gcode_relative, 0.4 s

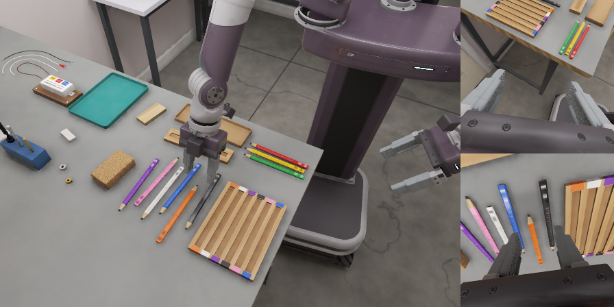R 468 -376 874, 25 -4 -97, 16 99 0, 50. L 387 39 946, 20 -70 -68, -98 -20 -8, 94. Camera 899 -180 1522, -61 -17 -78, -29 96 1

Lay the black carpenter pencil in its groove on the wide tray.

T1 G91 G1 X21.0 Y4.2 Z-5.5 A-0.1 B0.1 C0.3 S22.4
